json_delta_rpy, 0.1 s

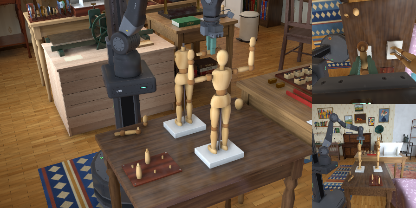R 471 310 1093, 0 1 -100, 98 18 0, 18. Base. Camera 1894 -256 1638, -87 19 -46, 24 97 -5

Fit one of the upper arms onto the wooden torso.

{"arm": {"position": {"x": -0.5, "y": -3.1, "z": 2.6}, "grip": 0.13}}
